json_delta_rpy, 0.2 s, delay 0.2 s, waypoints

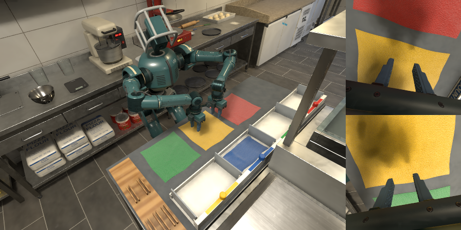R 461 -85 71, 0 -1 -100, 100 1 0, 40. L 465 89 70, 0 0 -100, 100 0 0, 40. Base. Camera 1043 -642 876, -62 43 -65, 63 77 -9

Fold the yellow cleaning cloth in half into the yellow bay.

{"right": {"position": {"x": -0.2, "y": 1.2, "z": -44.0}, "rotation": {"roll": -0.1, "pitch": -0.6, "yaw": 0.0}}, "left": {"position": {"x": 0.2, "y": 0.2, "z": -43.6}, "rotation": {"roll": -0.3, "pitch": -0.7, "yaw": 0.0}}, "base": {"forward": 0.0, "left": -0.3, "turn_left": 0.0}}
